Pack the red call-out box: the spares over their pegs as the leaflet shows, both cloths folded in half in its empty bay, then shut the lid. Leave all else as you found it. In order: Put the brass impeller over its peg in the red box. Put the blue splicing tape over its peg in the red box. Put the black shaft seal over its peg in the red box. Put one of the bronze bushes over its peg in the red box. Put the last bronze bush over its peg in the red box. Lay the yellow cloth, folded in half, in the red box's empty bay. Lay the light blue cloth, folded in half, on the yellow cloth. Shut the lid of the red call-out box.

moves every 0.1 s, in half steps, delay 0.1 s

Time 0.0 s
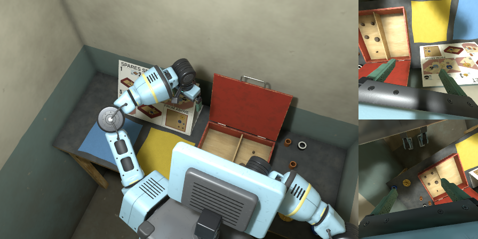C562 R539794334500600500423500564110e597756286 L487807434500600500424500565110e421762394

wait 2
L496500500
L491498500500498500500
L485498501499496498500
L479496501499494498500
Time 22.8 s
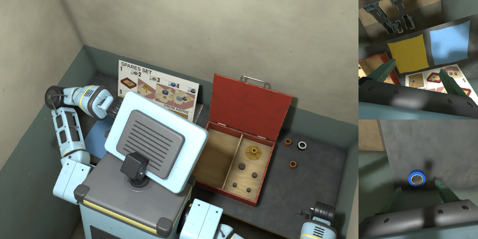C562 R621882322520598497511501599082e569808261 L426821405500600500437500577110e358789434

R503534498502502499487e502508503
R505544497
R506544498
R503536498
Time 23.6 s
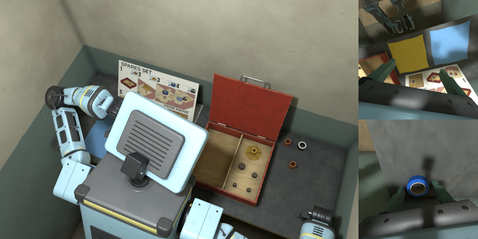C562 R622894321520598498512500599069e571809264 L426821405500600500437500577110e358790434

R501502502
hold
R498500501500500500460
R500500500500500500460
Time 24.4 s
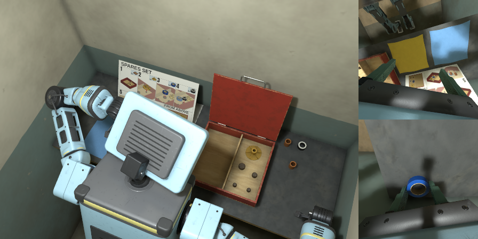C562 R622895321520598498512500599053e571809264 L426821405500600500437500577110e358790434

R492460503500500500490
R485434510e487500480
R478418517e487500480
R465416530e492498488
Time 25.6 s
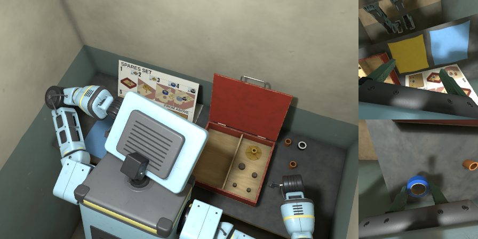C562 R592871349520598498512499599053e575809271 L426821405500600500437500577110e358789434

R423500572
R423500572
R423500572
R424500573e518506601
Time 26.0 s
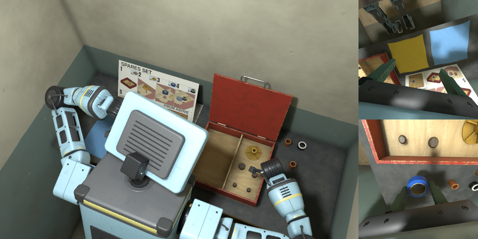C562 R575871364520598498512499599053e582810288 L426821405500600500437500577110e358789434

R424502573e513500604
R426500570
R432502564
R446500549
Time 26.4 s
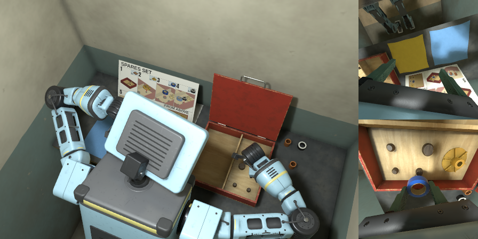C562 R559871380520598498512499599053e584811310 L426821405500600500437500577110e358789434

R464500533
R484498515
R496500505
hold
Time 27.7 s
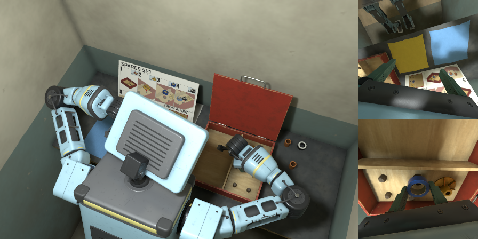C562 R546881391520598498511500599053e581817331 L426821405500600500437500577110e358789434

R500522500
R499520498
R499514498
hold
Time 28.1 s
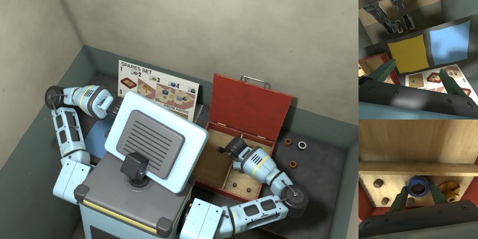C562 R546886391520598498511500599053e581818331 L426821405500600500437500577110e358789434

R502500499
hold
R502500499500500500510
R502500499500500500508
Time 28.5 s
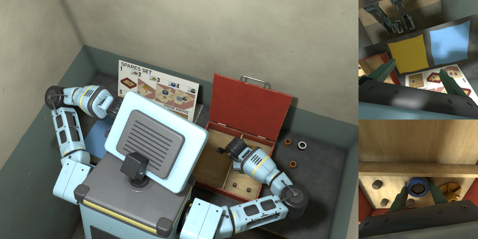C562 R546887391520598498511500599055e581818331 L426821405500600500437500577110e358789434

hold
hold
R498496501
R498478501
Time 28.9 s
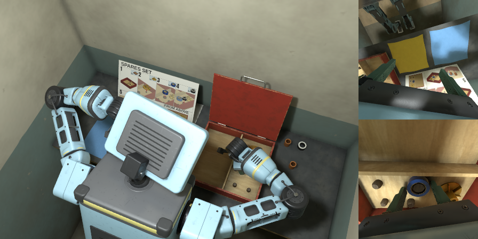C562 R546887391520598498511500599061e581818331 L426821405500600500437500577110e358789434

R503458501
R519442500499494498500
R539436501499486498508
R569456503501476497500
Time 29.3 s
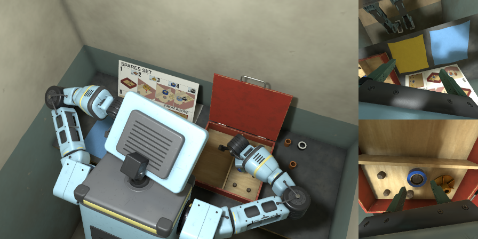C562 R550876391520598498506500600063e582814328 L426821405500600500437500577110e358789434

R591482505502468496500
R605496508501464494500
R608496516501462494500
R607496526501464494500
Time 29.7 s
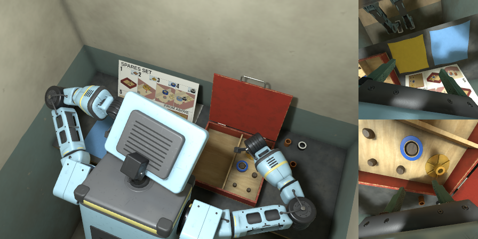C562 R569873393523597504484500599069e584812320 L426821405500600500437500577110e358789434

R604498535502466496500e501492487
R602500546502468496500e499492510
R599500553501470494500
R595508558501472494500
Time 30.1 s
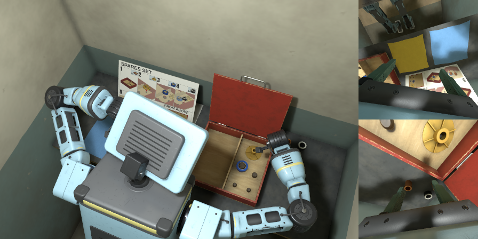C562 R591873401523597510461500592069e584811317 L426821405500600500437500577110e358789434

R591516560502474496500
R586528556502476496500
R578536550502478496500
R558534538502482496500
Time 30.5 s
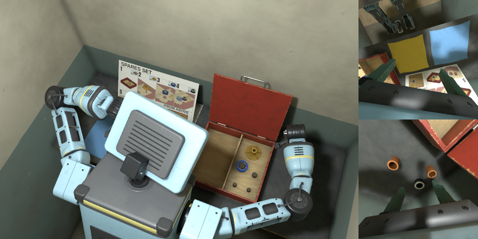C562 R611877412523596515444500583069e582813327 L426821405500600500437500577110e358789434

R536528526501488497500
R516514513502494499500
R503506505
hold
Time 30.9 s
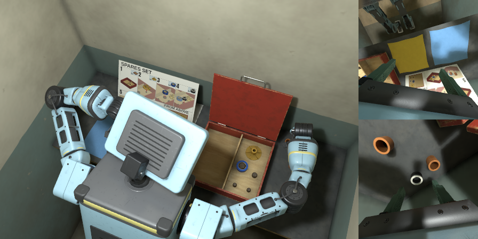C562 R618881417523596518438500578069e580816335 L426821405500600500437500577110e358789434

hold
R506518501500500500490
R511534502500500500487
R513546506
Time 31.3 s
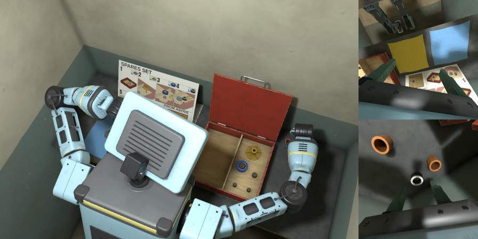C562 R619884417523596518438500578056e580817335 L426821405500600500437500577110e358789434

R513548506
R509540503
R505526504
R502516503
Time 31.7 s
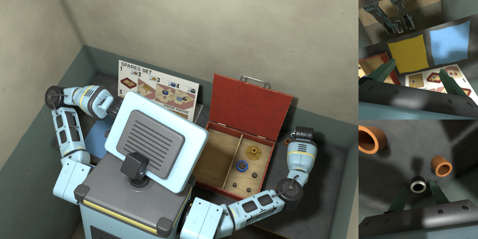C562 R621893418523596518438500578056e578822340 L426821405500600500437500577110e358789434

R501512502
R501506502
hold
hold
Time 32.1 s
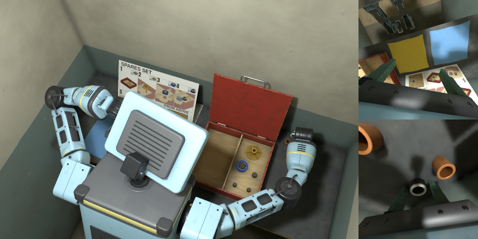C562 R621895418523596518438500578056e577823340 L426821405500600500437500577110e358789434

R500500500500500500460
R500500500500500500460
R500500500500500500460
R500500500500500500490
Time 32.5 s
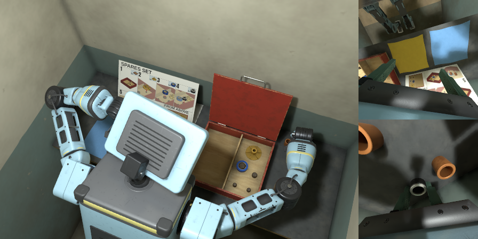C562 R621895418523596518438500578038e577823341 L426821405500600500437500577110e358789434

R500496500500500500490
R496480498500500500490
R491458494
R482432488500504500500
R475416483500508500500
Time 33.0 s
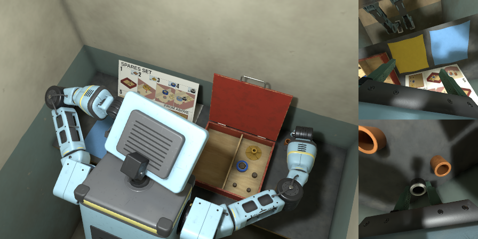C562 R620891418523596518438500578038e578821338 L426821405500600500437500577110e358789434

R459414474500516500500e518454457
R447426466500524500500
R435456459498530501500
R430482455498534501500
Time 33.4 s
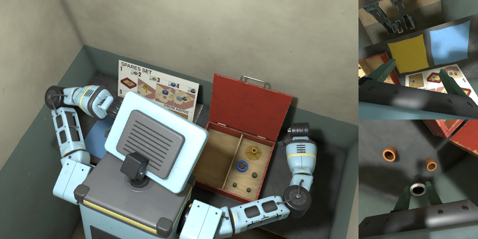C562 R612873413526595516447500585038e582812329 L426821405500600500437500577110e358789434

R430498455498538501500
R430502455498538501500
R427504454498538501500
R426502455498538501500
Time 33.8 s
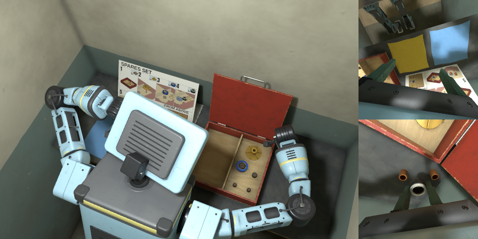C562 R595871402529595508475500597038e584811320 L426821405500600500437500577110e358789434

R428502456498538501500
R428502456499538503500
R428502456501538502500
R428502456500538500500
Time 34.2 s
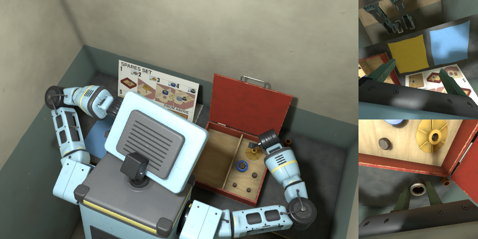C562 R580871392530595499503500600038e584812318 L426821405500600500437500577110e358789434

R427502454498538501500e499496506
R429502458498536501500
R442500466500530500500
R456502473498524501500
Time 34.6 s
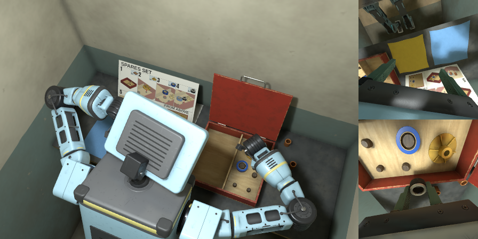C562 R566871384529595492527500596038e584811319 L426821405500600500437500577110e358789434

R477500486
hold
hold
hold
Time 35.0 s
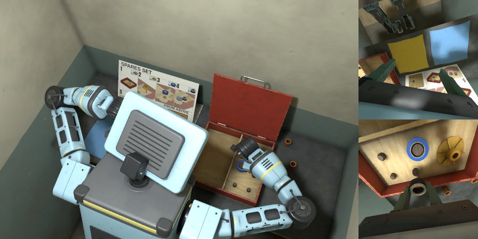C562 R560871381528595489537500593038e584812320 L426821405500600500437500577110e358789434

R502520499
R501540497
R499550496503502501500
R501550497
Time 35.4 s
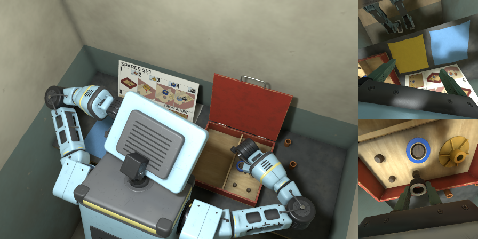C562 R561877380528595489537500593038e584813320 L426821405500600500437500577110e358789434

R501542497500500500500
R500530500
R500524500
R500522500
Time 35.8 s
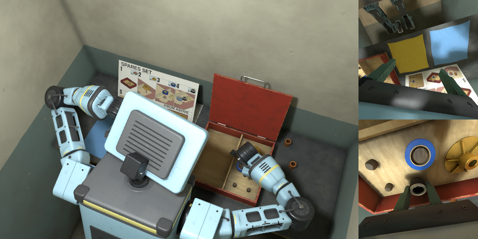C562 R561885380527596489537500593038e583816320 L426821405500600500437500577110e358789434

R500514500
hold
R500500500
hold
R500500500500500500510
hold
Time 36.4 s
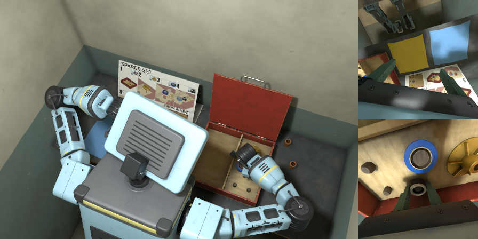C562 R561887380527596489537500593038e583818321 L426821405500600500437500577110e358789434

hold
hold
R500498500
R500482500
R500464500
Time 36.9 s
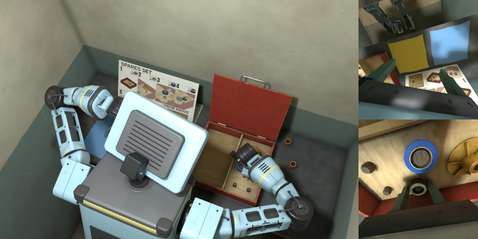C562 R561887380527596489537500593048e583818321 L426821405500600500437500577110e358789434

R506444501
R518432505500500500510
R548448514501500502500e503474486
R576472525502500503500
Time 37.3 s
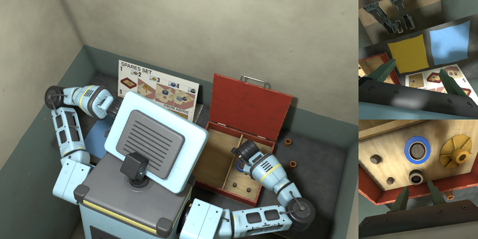C562 R562876380527596489537500593050e584814319 L426821405500600500437500577110e358789434

R591490529502500506500
R593498530502500506500
R593502530503500505500
R592502531504500507500
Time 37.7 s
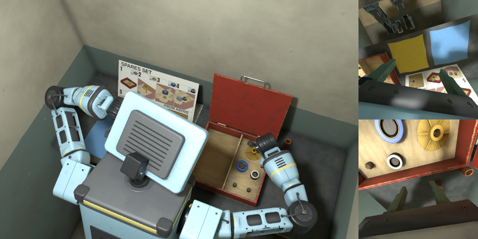C562 R580873386524597490537500593058e584812316 L426821405500600500437500577110e358789434

R585510528503500505500
R576520525502500503500
R555524519502498503500
R534524511
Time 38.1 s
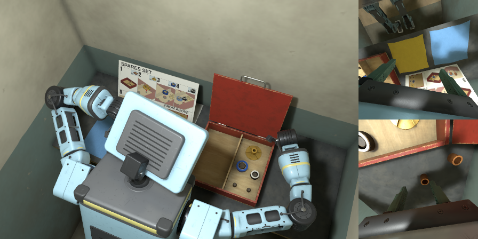C562 R598875392519598492538500593058e584813319 L426821405500600500437500577110e358789434

R515516505
hold
hold
hold
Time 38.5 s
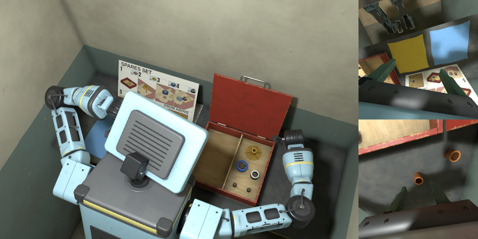C562 R603878393518598493537500593058e583814321 L426821405500600500437500577110e358789434

R504518499500502500490
R507538500500502500487
R509550499
R509548499
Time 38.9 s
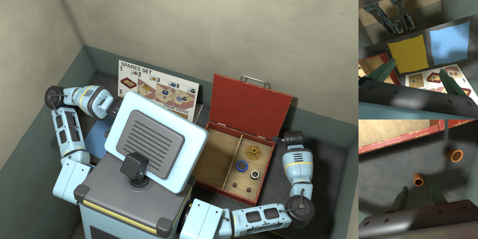C562 R604882393518598493537500593045e583815322 L426821405500600500437500577110e358789434

R508540497e499506506
R505528497
R502518499
R500512500
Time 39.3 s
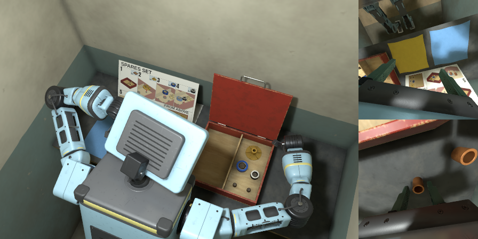C562 R605890393518598493537500593045e583817323 L426821405500600500437500577110e358789434

R500506500
hold
R500500500500500500460
R500500500500500500460
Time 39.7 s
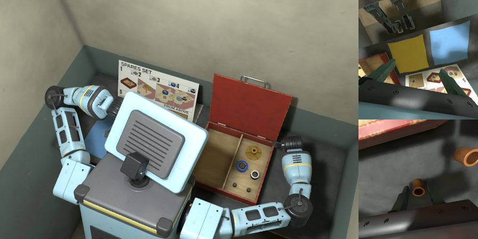C562 R605892393519598493537500593045e583818323 L426821405500600500437500577110e358789434

R500500500500500500463
hold
R500498500
R497482499
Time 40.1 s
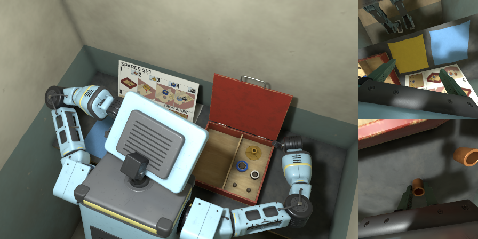C562 R605892393519598493537500593028e583818323 L426821405500600500437500577110e358789434

R493460500
R484432498500502500500
R473414491500506500500
R454414485500512500500
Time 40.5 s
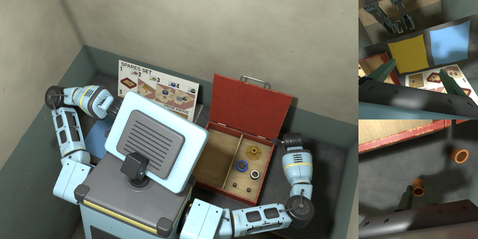C562 R603882392519598493538500592028e583815321 L426821405500600500437500577110e358789434

R437428477498518501500
R420456469498526501500
R405482464498532501500
R398498461498534501500
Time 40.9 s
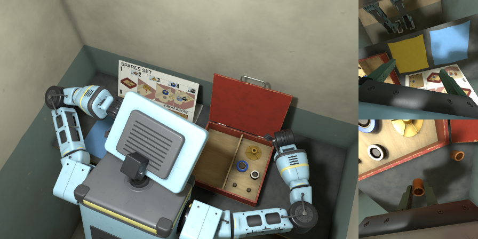C562 R588869387517598490552499585028e584811316 L426821405500600500437500577110e358789434

R398500461498536501500e500496493
R397502462498536501500e501496497
R398502464498536501500e501500504
R397504462498534501500e499504513
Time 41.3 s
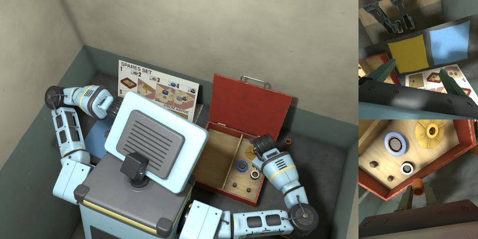C562 R566869379514598486572500569028e584811314 L426821405500600500437500577110e358789434

R398502464501534502500e499504513
R401502464501534502500e497502521
R409504466498532501500
R429502475498524501500
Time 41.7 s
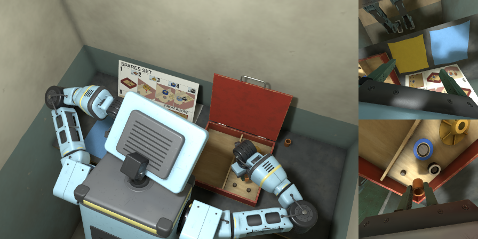C562 R545869371510598483587499549028e584811317 L426821405500600500437500577110e358789434

R451500484498518501500
R476500492
hold
R499500498
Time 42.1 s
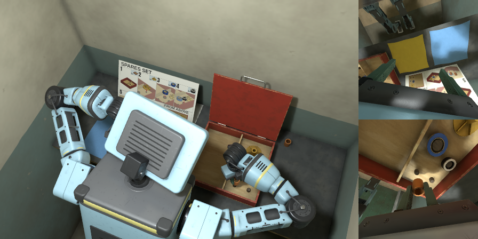C562 R536869368508598481592500539028e584812321 L426821405500600500437500577110e358789434

R500500500
R500502500
R499518503
R499536506501500502500
R497544507
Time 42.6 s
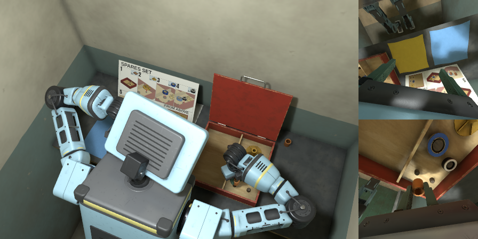C562 R536871368508598481592500539028e584813321 L426821405500600500437500577110e358789434

R499544506
R498536504
R498528501
R500524500
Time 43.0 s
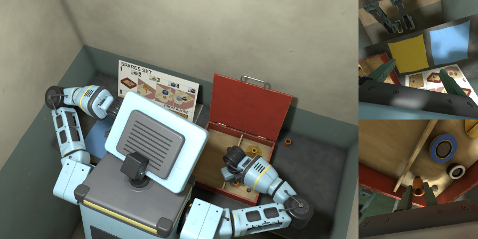C562 R536880369507598482592500539028e583817322 L426821405500600500437500577110e358789434

R500520500
R500512500
hold
hold
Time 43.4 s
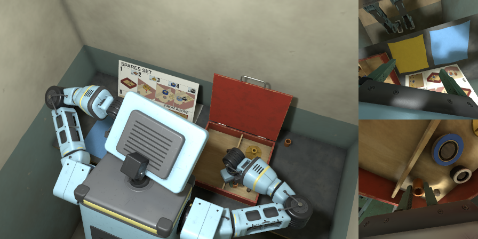C562 R536884369507598482592500539028e583818322 L426821405500600500437500577110e358789434

hold
R500500500500500500510
hold
hold
hold
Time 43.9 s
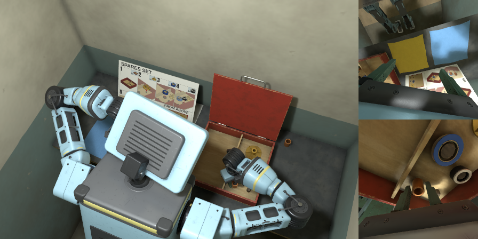C562 R536884369507598482592500539038e583818322 L426821405500600500437500577110e358789434

R500488500
R500470500
R504456502500506500500
R511452502500516500500
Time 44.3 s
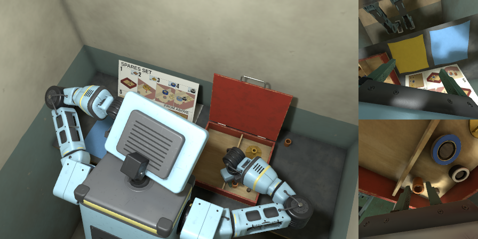C562 R536881369507598482592500539038e583817322 L426821405500600500437500577110e358789434

R519462507498526501520
R523482509498534501500e503486486
R524496511498538501500e503490486
R525500512499538503500
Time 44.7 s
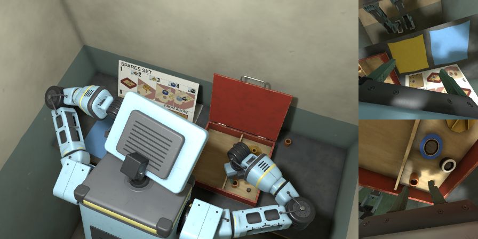C562 R540874371503598480598501519058e584813319 L426821405500600500437500577110e358789434

R524500511499538503500
R525498510498538501500
R525498510498536501500
R525498512499536503500
